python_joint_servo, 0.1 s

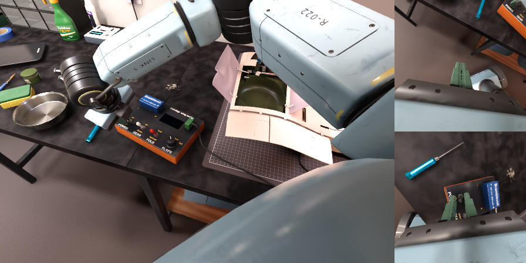R joints 96 14 -114 91 -110 75 54, 521 -74 916, 38 -21 -90, 41 -83 37, 20. L joints 52 52 -47 135 -118 95 32, 393 189 999, 39 -17 -90, -57 -82 -9, 0. Torso joints 293. Camera 86 -41 1320, 54 -34 -77, -53 -85 0
right.servo_j([1.682, 0.237, -1.994, 1.584, -1.916, 1.315, 0.940])
right.gripper.move(0.020)
left.servo_j([0.909, 0.909, -0.828, 2.359, -2.052, 1.666, 0.561])
left.gripper.move(0.000)
torso.move(0.293)

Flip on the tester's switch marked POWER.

right.gripper.move(0.000)
left.gripper.move(0.005)
